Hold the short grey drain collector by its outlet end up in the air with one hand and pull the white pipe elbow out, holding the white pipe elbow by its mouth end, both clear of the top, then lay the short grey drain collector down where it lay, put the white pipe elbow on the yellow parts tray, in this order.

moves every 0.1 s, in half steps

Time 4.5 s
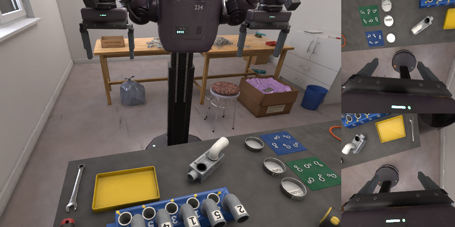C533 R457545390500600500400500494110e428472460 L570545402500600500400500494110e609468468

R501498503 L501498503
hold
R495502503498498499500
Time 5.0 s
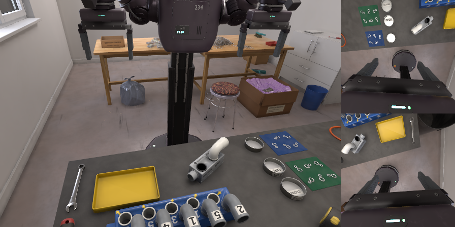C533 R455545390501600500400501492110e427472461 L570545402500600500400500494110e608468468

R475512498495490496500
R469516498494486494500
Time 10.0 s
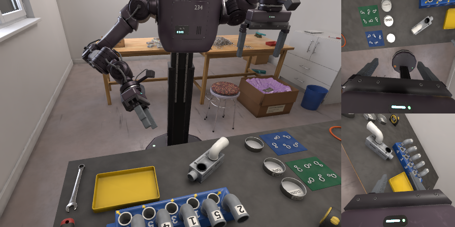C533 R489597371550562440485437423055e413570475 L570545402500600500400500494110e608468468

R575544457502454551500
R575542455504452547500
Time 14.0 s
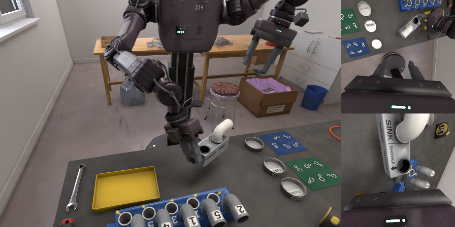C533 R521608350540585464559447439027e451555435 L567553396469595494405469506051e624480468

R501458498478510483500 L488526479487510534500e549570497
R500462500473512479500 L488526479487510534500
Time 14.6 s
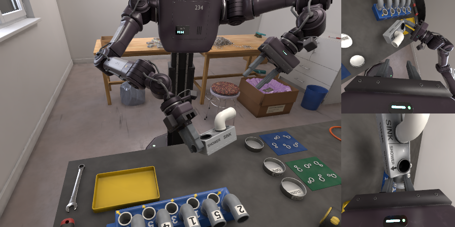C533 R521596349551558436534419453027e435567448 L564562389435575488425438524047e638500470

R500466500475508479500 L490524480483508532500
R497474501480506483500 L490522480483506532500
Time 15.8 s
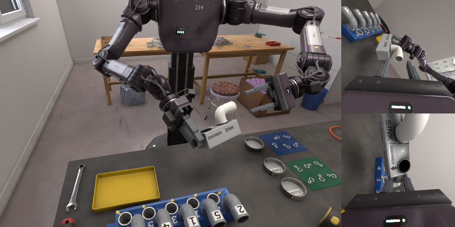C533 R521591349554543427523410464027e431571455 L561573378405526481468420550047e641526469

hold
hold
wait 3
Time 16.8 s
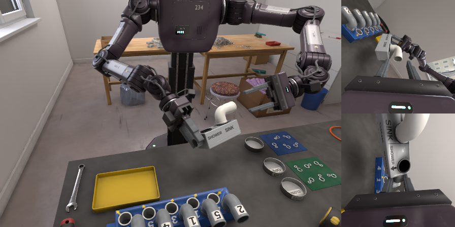C533 R521591349554543428523410464027e431571455 L560573378405527481468420550047e641525469

L489500501
L477504499
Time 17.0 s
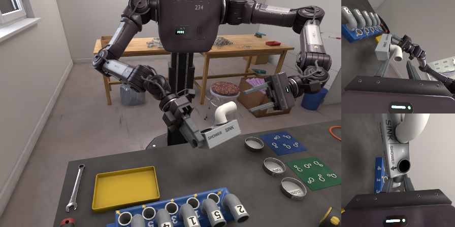C533 R521591349554543428523410464027e431571455 L560573378405527481468420550047e641526468

L465508499
L457510497503500499500
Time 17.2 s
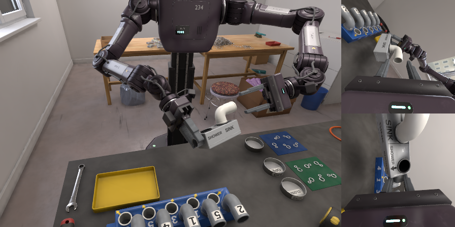C533 R521591349554543428523410464027e431571455 L556575378405527482468420550047e640526467

L453510495
L456510494
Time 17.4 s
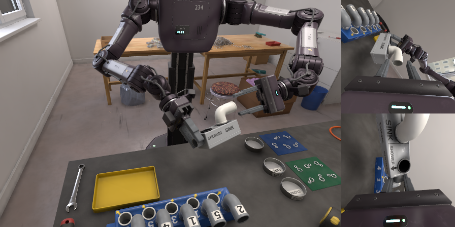C533 R521591349554543428523410464027e431571455 L551576377405527482467419549047e638527464

L459510495
L465506497498498499460
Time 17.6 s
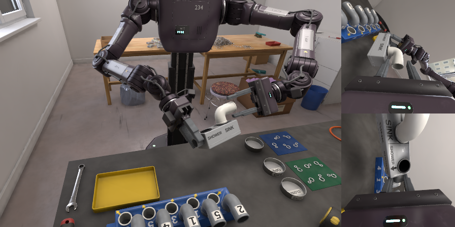C533 R521591349554543428523410464027e431571455 L546577376405527482467419549047e636528462

L473504498498498499460
L483504501500500500460
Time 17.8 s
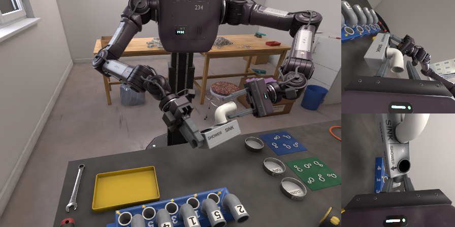C533 R521591349554543428523410464027e431571455 L543578375406527481467419549047e635529461

hold
L497498501500500500461
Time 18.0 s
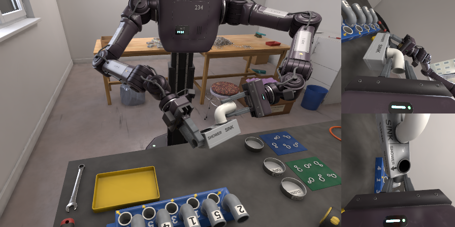C533 R521591349554543428523410464027e431571455 L542578375406527482467419549033e634530460

R499498502500502500500
R499498502
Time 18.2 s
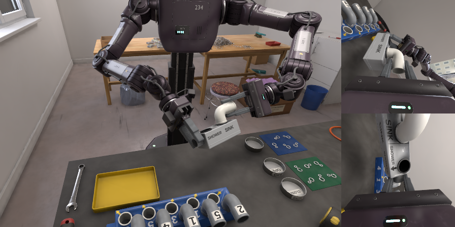C533 R521591349554543427523410464027e431571455 L542578375406527482467419549033e634529460

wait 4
R499498502500500500540
R499498502500500500540
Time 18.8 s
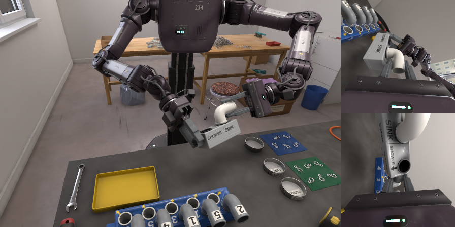C533 R521591349554543428523410463027e431571455 L542578375406527482467419549033e634529460

R499498502500500500540
R499498502500502500540
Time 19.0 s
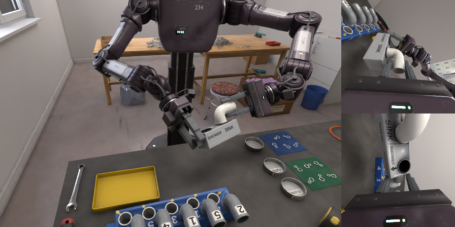C533 R521591349554543428523410463044e431571455 L542578375406527482467419549033e634529460

R497498503500502500536
hold
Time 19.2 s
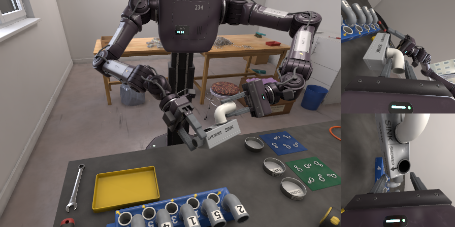C533 R521591349553543427523410463075e431571455 L542578375406527482467419549033e634529460

hold
R499498502
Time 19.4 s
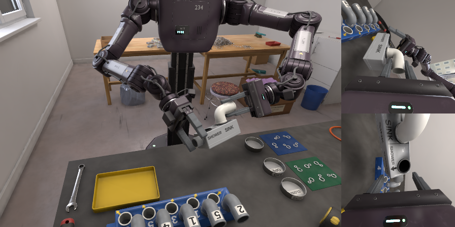C533 R521591349553543427523410463080e431571455 L542578375406527482467419549033e634529460

R501500503502498501500
R503500503506496502500
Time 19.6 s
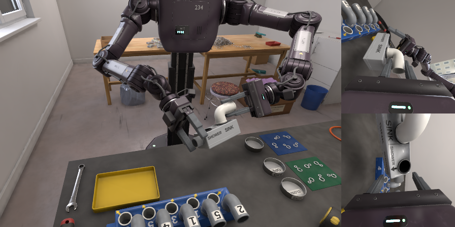C533 R521592349554544428523410462080e431571455 L542578375406527482467419549033e634529460

R504500506512494502500
R508500507520490502500
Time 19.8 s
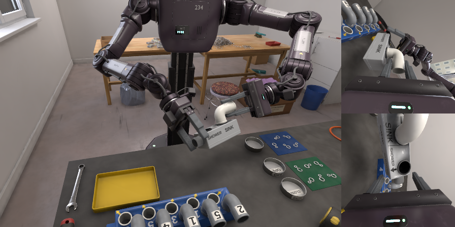C533 R522592350555549433525413458080e432570454 L542578375406527482467419549033e634529460

R512500508526486504500
R513502511530484505500
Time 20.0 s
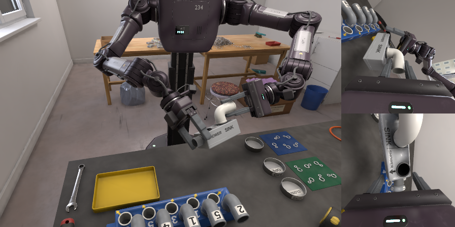C533 R524592350558556441529418450080e434568450 L542578375406528482467419549033e634529460

R511502512530486505500
R512500514530486505500
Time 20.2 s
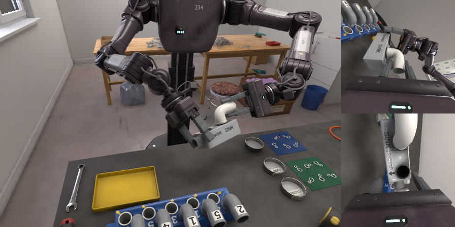C533 R525593351560564451534425443080e438564445 L542578375406527482467419549033e634529460

R510500514530486505500
R509500511530486505500
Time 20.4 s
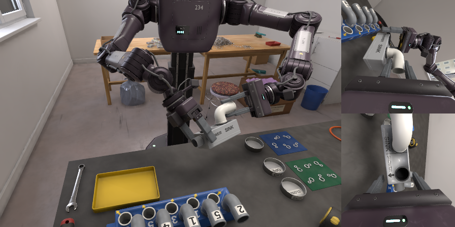C533 R526593352561570462538433437080e442560441 L542578375406527482467419549033e634529460

R509500511523488505460
R506498508516492503460
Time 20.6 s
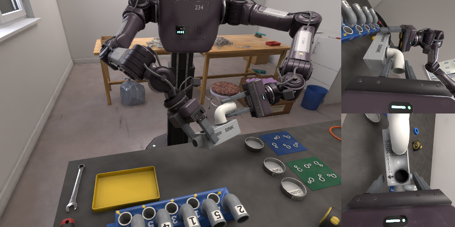C533 R528593353561574471542439433079e446556437 L542578375406527482467419549033e634529460

R502498507510496501460
R499496504504498501460
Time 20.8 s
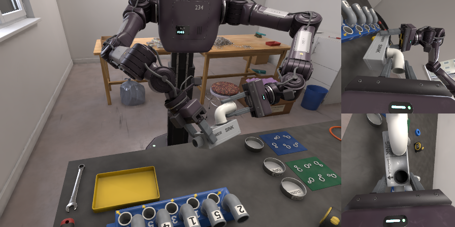C533 R528593354561575474543441432055e448554435 L542578375406527482467419549033e634529460

R497498503499500502460
R497498503500500500490
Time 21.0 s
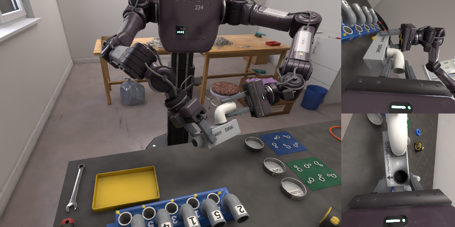C533 R528593354561575474543441432055e449553435 L542578375406527482467419549033e634530460

R497500503500500500490
R497498501500500500490
hold
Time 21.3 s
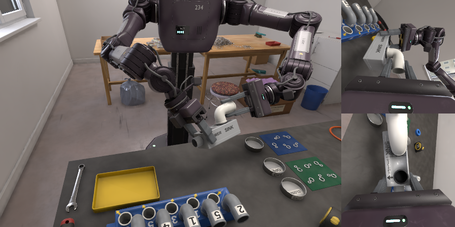C533 R528593354561575474543441432055e449553435 L542578375406527482467419549033e634529460

hold
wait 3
R499502502497502501500 L501496504497500501500
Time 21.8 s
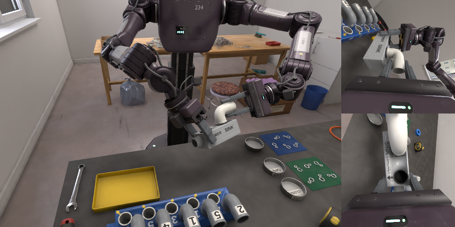C533 R528593353561575474543441432055e449553435 L542578375406527482467419549033e634529460

R500506500497506503500 L501494509497498503500
R496512505503516497500 L496494511493488508500
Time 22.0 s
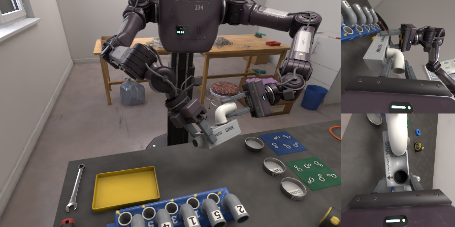C533 R528593354561575473543441432055e449554435 L543579375406527481467419549033e635530461

R491516510509528490500 L492494512489478515500
R489518515510536489500 L489494513487474521500e515532526
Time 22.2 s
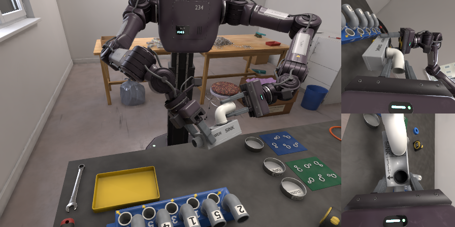C533 R528594355562573471535442427055e447557437 L542579376407522472466420549033e637533464

R491516516510536489500 L489494513487472521500
R493518515511536487500 L488494511485472520500
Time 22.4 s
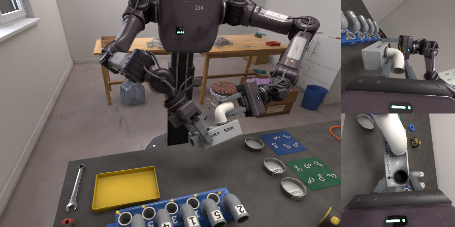C533 R527595357562571466523443421055e444562441 L541579377409514461467419549033e639535467

R495518515513536485500 L489494509485472520500
R497518516513536485500 L487494508487472521500
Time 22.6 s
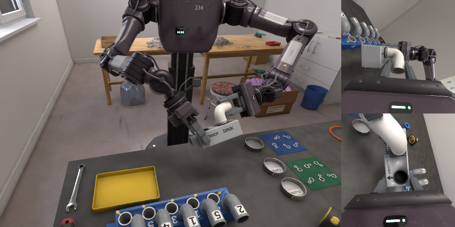C533 R527597359562569462510446417055e442566445 L540580377413506451466420549033e639539469

R496514513512532489500 L489494509488476517500
R496506501504510501500 L493490508494498504500
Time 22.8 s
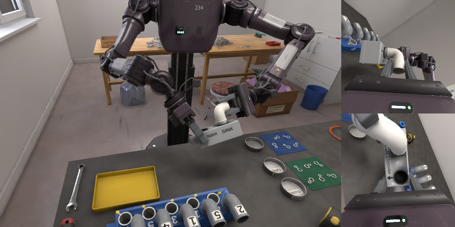C533 R527598361561567459498449414055e441570448 L539580378418499442466420549033e639543470

R494498486493488515500 L500486506502518492500
R496496480489478522500 L505486504509528486500
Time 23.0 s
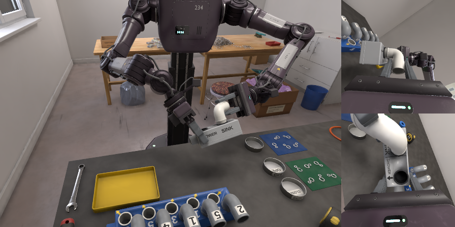C533 R527597359561568460505447415055e442568446 L540579377415502447467420550033e639541470

R496494480488476524500 L505486504511532485500
R496492480488476524500 L504484506512532483500
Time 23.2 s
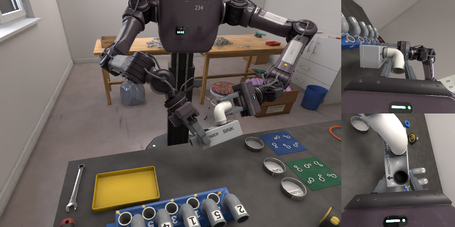C533 R527596357560571463517444419055e443564442 L540578377410510457468419550033e639538468

R497490482486474523500 L503484505510530482500
R499488483487474521500 L501484503510528482500
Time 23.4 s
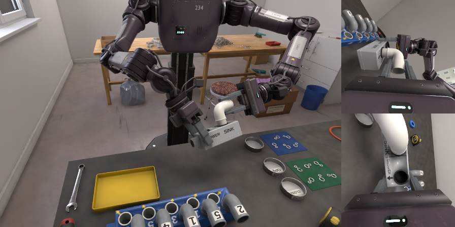C533 R527595355558574466530442424055e445559439 L541577377407518469468419550033e638534466

R500490485489478520500 L501484503509524484500
R497500497498498508500 L496488505503504497500e492486487
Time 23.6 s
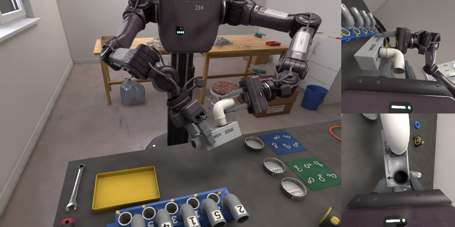C533 R528594353555577467540441430055e448555436 L541576377405524479468419550033e636530463

R494506513505520491500 L491496508495482509500
R495508523509528484500 L487498513489472515500
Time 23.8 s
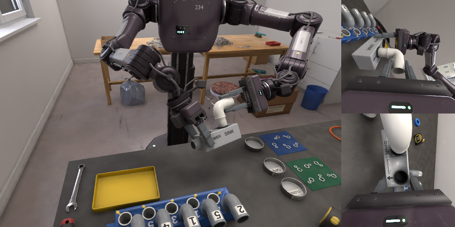C533 R527596354555576465534442426055e446558438 L540575377406521472467419549033e638531465

R495508523512528483500 L489496513486470517500
R498508520512528481500 L490496511488472517500
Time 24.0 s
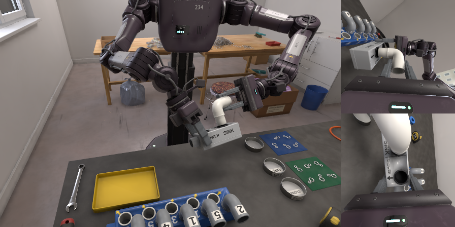C533 R526596356555574462522444420055e444561441 L539575379409514461467420549033e640534468

R500510519512530481500 L487498506488472519500
R500510519510528482500 L488496505488470519500
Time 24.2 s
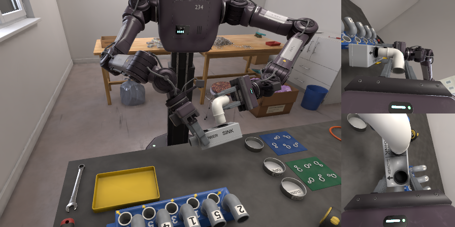C533 R527598358556572459508447416055e443565444 L538575379413505451467420550033e640538470

R500508519509526484500 L489494509489472515500
R500502515507516490500 L497484516493484510500
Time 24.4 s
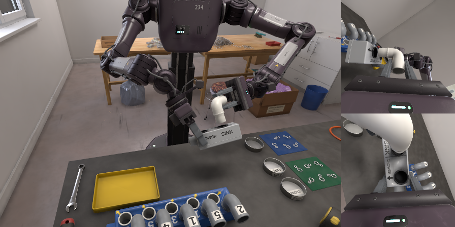C533 R527599360556570456496450414055e442569447 L537574380419498441466420549033e640542472

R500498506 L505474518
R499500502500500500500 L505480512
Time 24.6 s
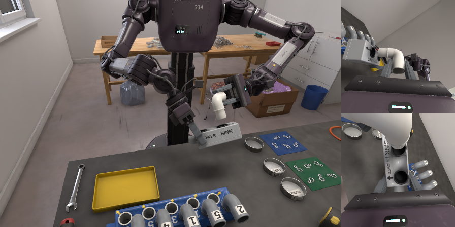C533 R527599361556570456493451413055e442569448 L538572382420496440467420549033e641542473

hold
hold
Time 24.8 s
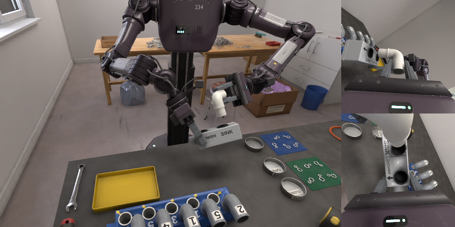C533 R527599360556570456493451413055e442570448 L538571382420496440467420549033e641541474

hold
R499496504
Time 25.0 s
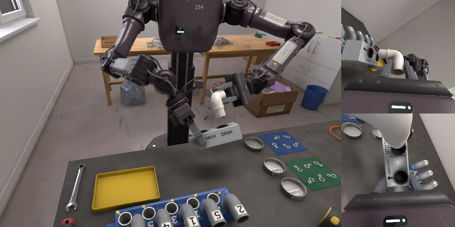C533 R527599360556570456493451413055e442570448 L538571382420496440467420549033e641541474

hold
R499498502500498500500
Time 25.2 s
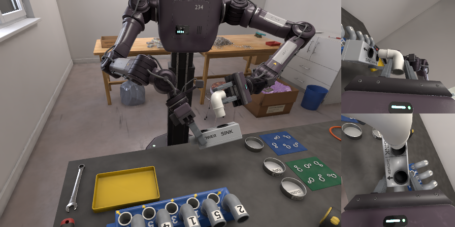C533 R527599361556570456494451413055e442570448 L538571382420496440467420550033e641541474

R497506501501492504500 L497496501505496504500
R496514499501482511500 L496496499510492509500
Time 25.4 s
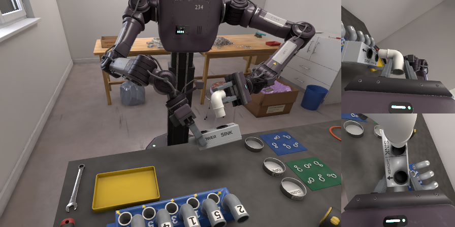C533 R527601360556572459499451413055e442569447 L537571382422495438468418547033e641541474

R495524496502468520500 L493496496515488519500e491512489
R494532494503456528500 L490494493521482528500
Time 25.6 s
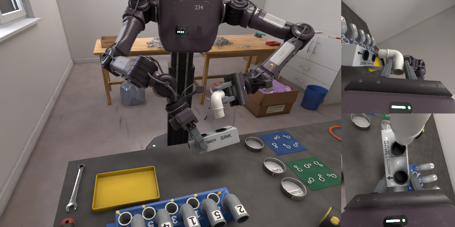C533 R526604360554577468516453413055e444565443 L537571381426493434473412539033e641543473

R494536494503450528500 L489492490525478533500
R491536495505448525500 L490492491526478538500
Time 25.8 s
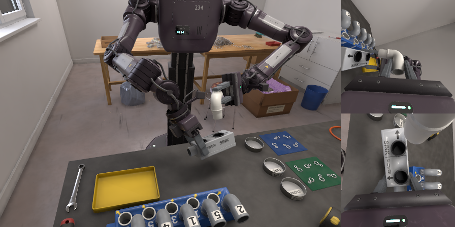C533 R526609358551584480538457418055e450558437 L536570379433491427483406528033e639546472

R492532498505458518500 L491492495521482534500
R494524500505470512500 L493494496514486528500
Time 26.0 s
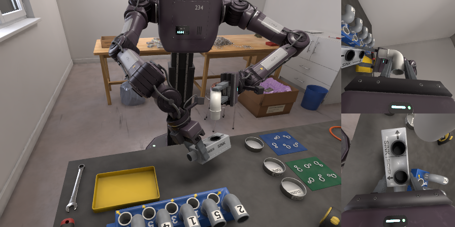C533 R525612358548587489553461424055e457551433 L535569379439488422493402520033e637549471

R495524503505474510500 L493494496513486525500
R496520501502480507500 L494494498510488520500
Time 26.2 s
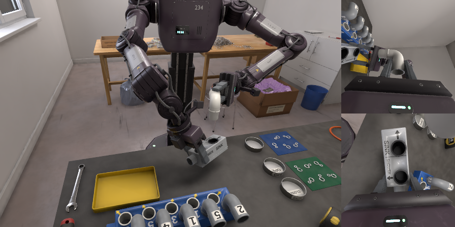C533 R525615357546589495561464429055e465545430 L534569378444487418502401515033e635553471

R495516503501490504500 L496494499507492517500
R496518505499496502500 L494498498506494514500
